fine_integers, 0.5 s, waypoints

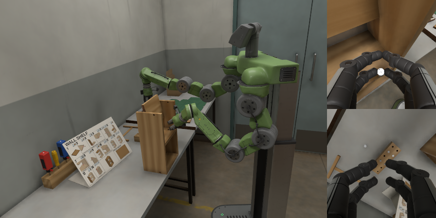R 647 -427 281, 0 0 -100, -36 93 0, 14, tips 19 -15 146, 18 15 147, -18 15 147, -18 -15 146. L 465 -120 252, 46 -64 -62, -81 -58 0, 0, tips 19 7 146, 18 -6 146, -18 -14 147, -18 12 147. Base. Camera 410 1186 862, 7 -93 -35, -100 -5 -8
64716,-42735,28051,5759,-30875,-54,1372,1858,-1468,14640,1842,1504,14677,-1842,1540,14677,-1842,-1538,14641,46495,-11965,25230,22324,-11453,10864,0,1856,739,14592,1842,-579,14584,-1842,-1386,14667,-1842,1208,14692,0,0,0

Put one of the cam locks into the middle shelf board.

64694,-42721,28057,5762,-30882,-80,1372,1858,-1467,14640,1842,1505,14677,-1842,1542,14677,-1842,-1539,14641,50377,-13938,23957,22340,-11344,10960,0,1856,541,14534,1842,-288,14452,-1842,-764,14468,-1842,570,14478,1,9,2
